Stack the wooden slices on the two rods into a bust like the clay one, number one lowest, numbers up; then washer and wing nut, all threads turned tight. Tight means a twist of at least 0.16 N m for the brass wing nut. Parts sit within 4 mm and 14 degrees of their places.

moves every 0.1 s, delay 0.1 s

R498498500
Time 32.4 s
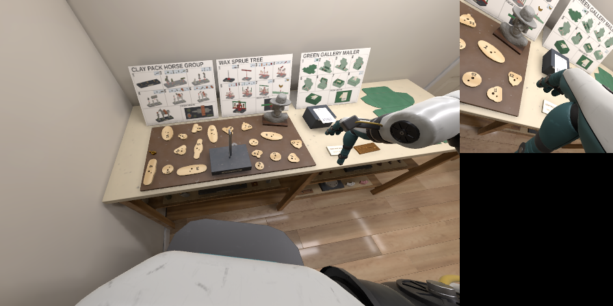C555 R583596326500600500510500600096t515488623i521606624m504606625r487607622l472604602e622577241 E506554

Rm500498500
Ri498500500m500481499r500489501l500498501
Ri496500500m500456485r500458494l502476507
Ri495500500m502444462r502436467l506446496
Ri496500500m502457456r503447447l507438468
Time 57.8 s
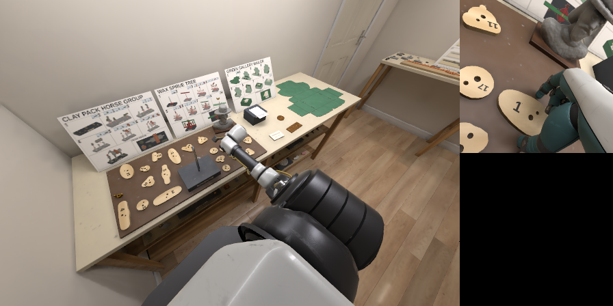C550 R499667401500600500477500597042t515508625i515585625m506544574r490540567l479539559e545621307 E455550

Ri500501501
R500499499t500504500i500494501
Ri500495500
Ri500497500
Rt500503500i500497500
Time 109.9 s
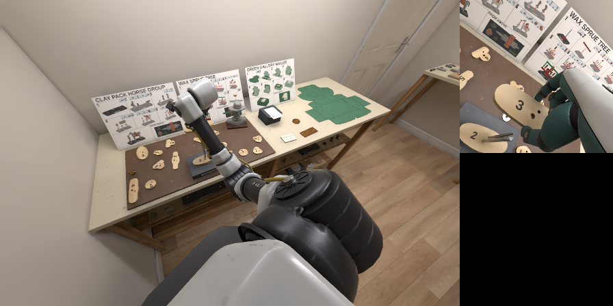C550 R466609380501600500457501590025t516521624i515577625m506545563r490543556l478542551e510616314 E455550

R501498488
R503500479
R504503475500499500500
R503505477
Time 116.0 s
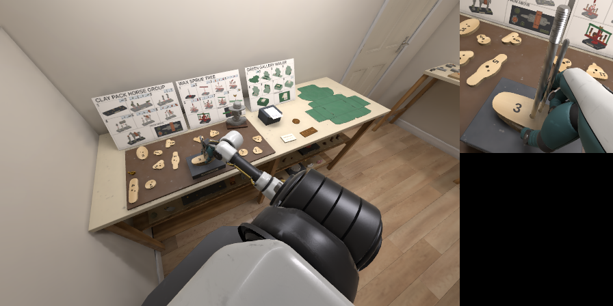C550 R468654371458588480457500590030t515517624i515579625m506545563r490543556l478542551e551624299 E455550

Rt500496500i500501500m500499503r500498502l500499501
Rm500500506r500498504l501497503
Rm500500506r500497504l501498505
Rm500500506r500499506
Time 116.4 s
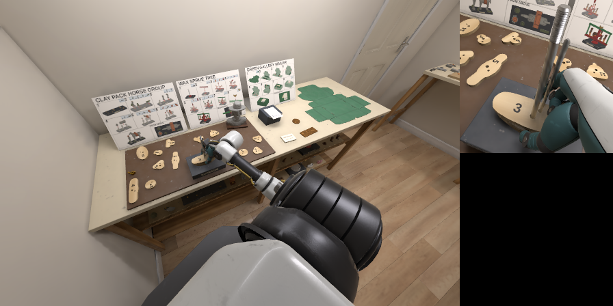C550 R468654371458588480457500590034t515514624i515581625m506545568r490541560l479539554e551624299 E455550

Rm500499505l500500502
Rm500499504r500500504l500500502
Rm500500503
Rr500500502l500500502
R503495501m500500501l500500502
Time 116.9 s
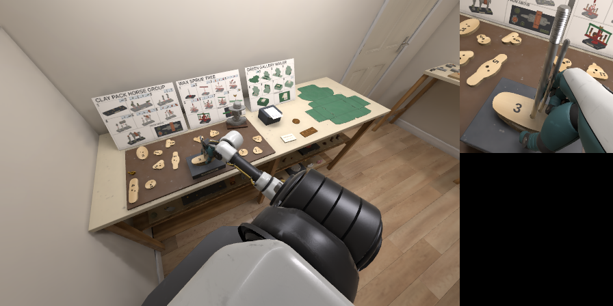C550 R468654372458588480457500590033t515514624i515581625m506544574r490540565l478539557e551624299 E455550

R510488504
R514482513501497499500
R515478525501492498500
R509478534502488496500
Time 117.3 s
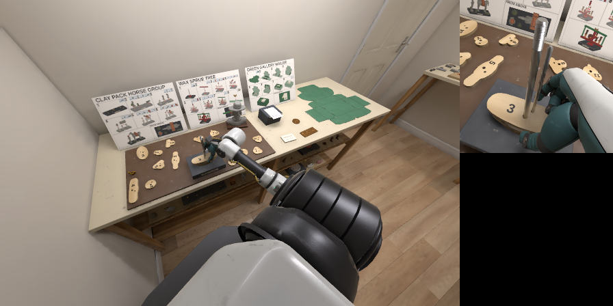C550 R472649375459589479454500589033t515514624i515581625m506544574r490540566l478539559e557617306 E455550

R499480538503485494500
R489483535505483493500
R482485533505481494500
R479490527505481494500
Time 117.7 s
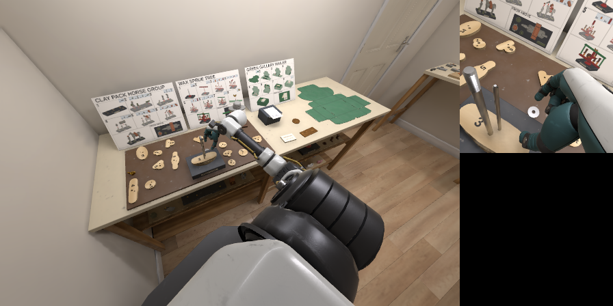C550 R471642389471593476436500577033t515514624i515581625m506544574r490540566l478539559e544612319 E455550

R476496522506482494500
R476501513506484495500
R479504504505487496500
R486504498504491498500
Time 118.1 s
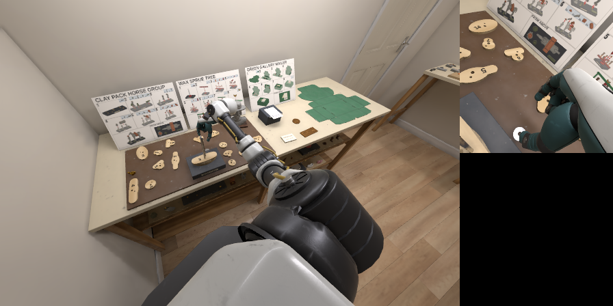C550 R463642398483596477420500560033t515514624i515581625m506544574r490540566l478539559e526609325 E455550

hold
R499499498
hold
hold
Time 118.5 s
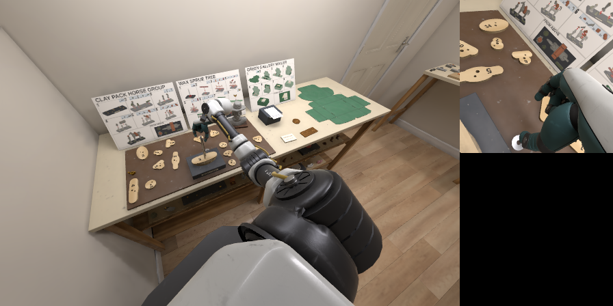C550 R460643397486597479416500555033t515514624i515581625m506544574r490540566l478539559e523609325 E455550

hold
hold
hold
R501498498
hold
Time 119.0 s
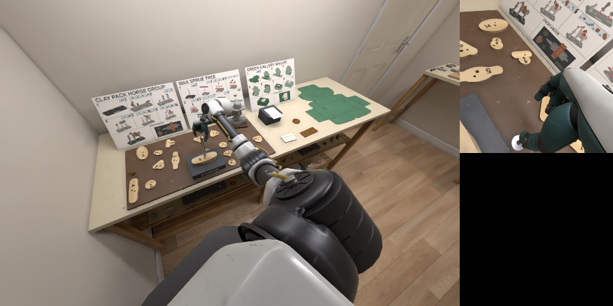C550 R460643397486597479417500555033t515514624i515581625m506544574r490540566l478539559e523609325 E455550

hold
hold
B500500501
B501502509
B503504524
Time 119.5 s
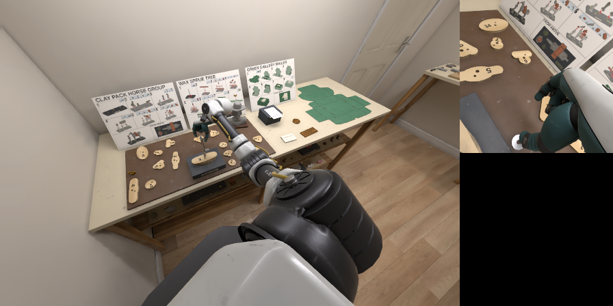C550 R460643397486597479417500555033t515514624i515581625m506544574r490540566l478539559e523609325 E455550

B505507541
B507510555
B508511564
B508512568
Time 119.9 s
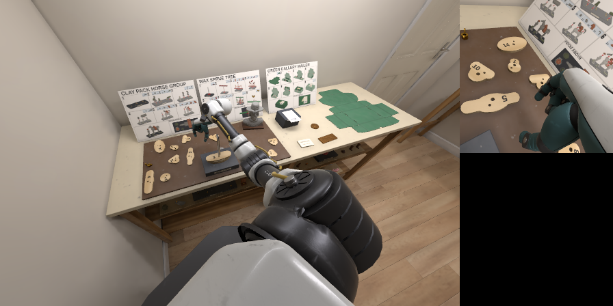C550 R460643397486597479417500555033t515514624i515581625m506544574r490540566l478539559e523609325 E455550

B507512566
B507510558
B506508547
B504506532
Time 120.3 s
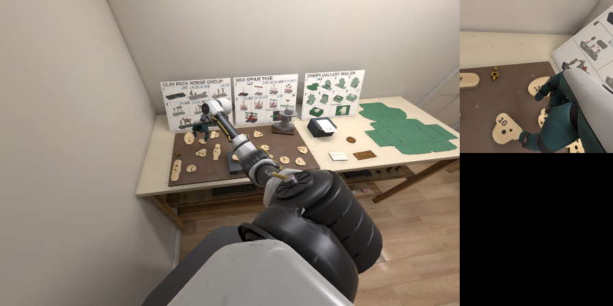C550 R461643397486597479417500555033t515514624i515581625m506544574r490540566l478539559e527609324 E455550

B501503515
hold
hold
hold
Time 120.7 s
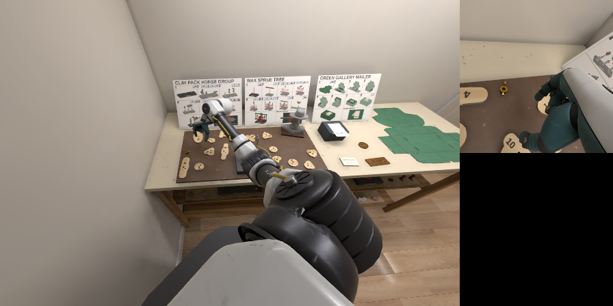C550 R461643397486597479417500555033t515514624i515581625m506544574r490540566l478539559e524609325 E455550

R498498499
hold
hold
hold
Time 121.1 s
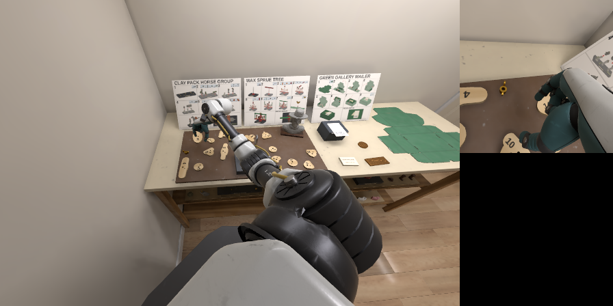C550 R460643397486597479417500555033t515514624i515581625m506544574r490540566l478539559e523609325 E455550

hold
R492503493502496499500
R483509486504491498500
R474513475506486497500
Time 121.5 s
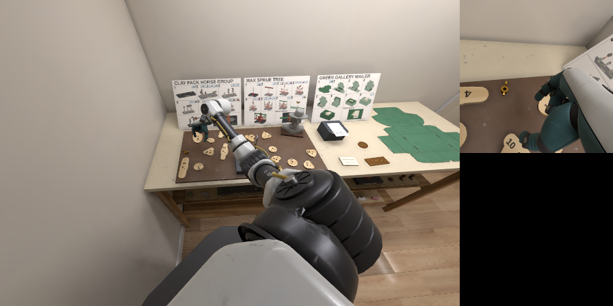C550 R457645395488597480414500550033t515514624i515581625m506544574r490540566l478539559e520610324 E455550

R471513467507484496500
R471511461508483496500
R473509459509482497500
R476507459509483498500
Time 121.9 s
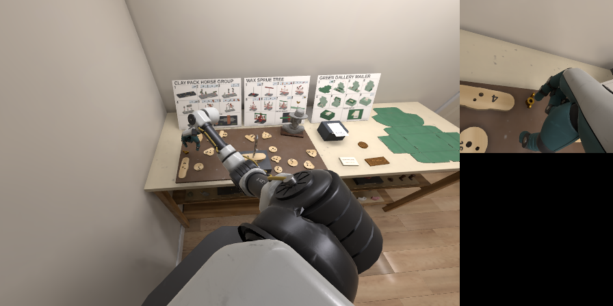C550 R447650382497599489404500529033t515514624i515581625m506544574r490540566l478539559e513616315 E455550

R478508459509483498500
R482510467507487498500
R488511476505491499500
R494507487502495500500
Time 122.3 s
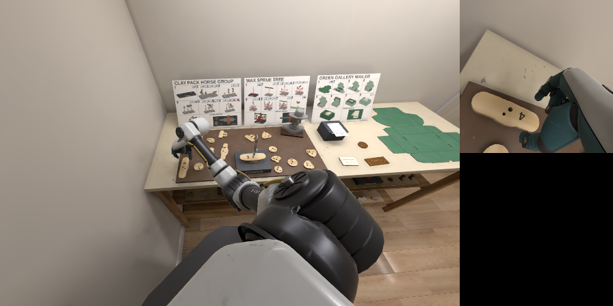C550 R440655369500600499401500511033t515514624i515581625m506544574r490540566l478539559e508621305 E455550

hold
hold
hold
hold
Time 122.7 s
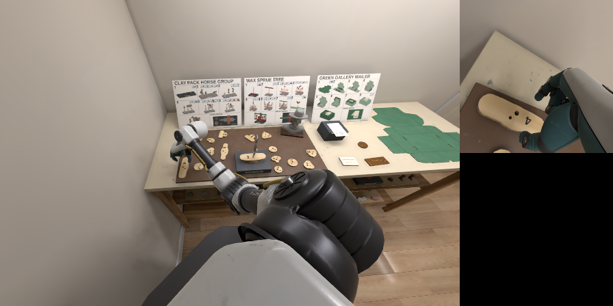C550 R439656368500600500400500509033t515514624i515581625m506544574r490540566l478539559e507621305 E455550

R499509493
R499519488
R499523488
R500518494
R500514498501500500500
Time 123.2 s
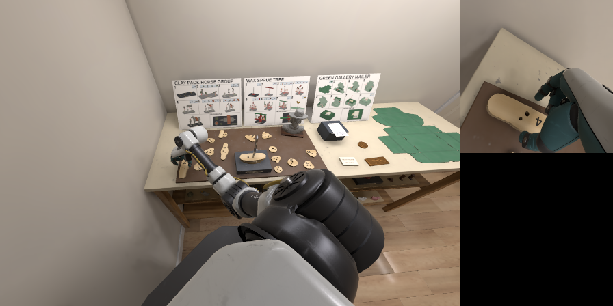C550 R439663365500600500400500509033t515514624i515581625m506544574r490540566l478539559e508623301 E455550

R500512499
R500506499
R500502498
hold
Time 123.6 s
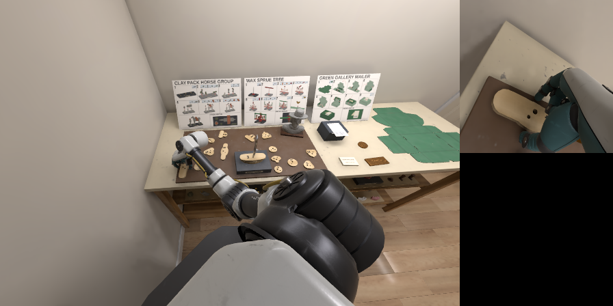C550 R439667366500600500400500509034t515513624i515581625m506544574r490540566l478539559e508624301 E455550

Ri500499500
hold
Rt500505500i500495500
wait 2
Ri500495500
Rt500505500
Rt500501500i500499500
Rt501505500i501494500m500500499
Rt501510499i501490499m500500497r500500497l501500498
Rt501512498i501487498
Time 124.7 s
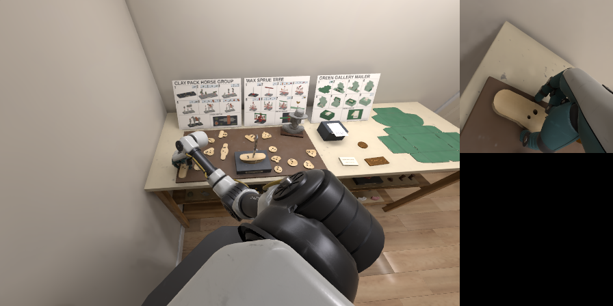C550 R438667366499600500400499509030t515517625i515580626m506544573r490540565l478539559e508624301 E455550

Rt501512498i501487498m500500497l501501497
R501497498t501510498i501489498m500500497r500500497
R501489498i501490499m500500497l501500498
R503480500500498500500m500500497r500500497l500500498
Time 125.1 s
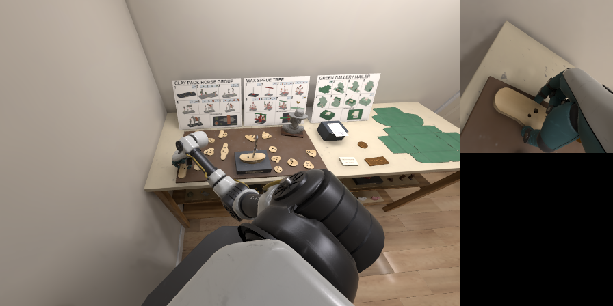C550 R439666365500600500400500509022t515521624i515574625m506544569r490540562l479540556e508624300 E455550

R508473502500493500500t500510499m500500497r500500497l500500498
R515474504500488500500
R521481506500484500500m500500497r500501497l500501498
R527488506500482499500
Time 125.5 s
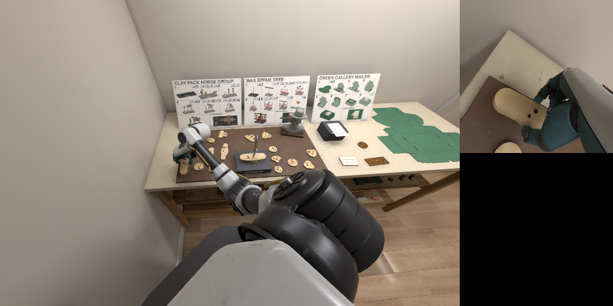C550 R443658367500600500400500498022t515521624i515574625m506544567r491540559l479540554e510622304 E455550

R532493506500481500500t501510498m500500497l500501498
R538497503499482500500m500501498r499501499
R544501499499482500500
R546504497500481500500
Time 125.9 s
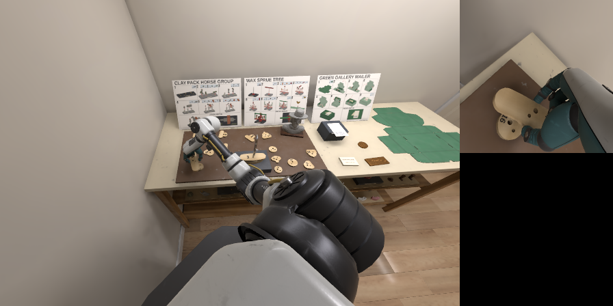C550 R459656369500600500405500470023t515522624i515574625m506545563r490542557l478541552e524619313 E455550

R542507496500481500500r500501499l500501499
R534510497499484500500
R525513498499487500500
R515513499500492499500
